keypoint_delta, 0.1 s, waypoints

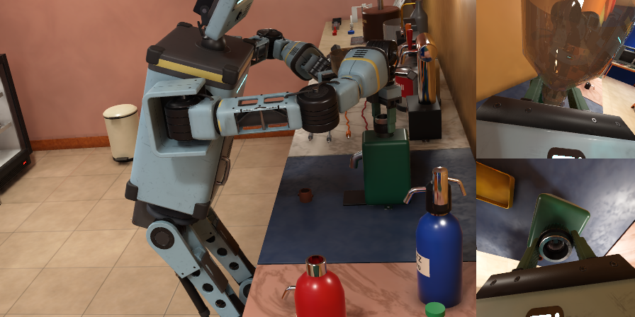R 327 659 1716, -1 100 0, 38 0 -92, 59. L 268 582 1889, 31 0 -95, -95 -2 -31, 44. Base. Camera 889, -5 38 92, 99 13 0

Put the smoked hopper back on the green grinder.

R501500498547499497447499510 L501499499503502502494501499 B500501500
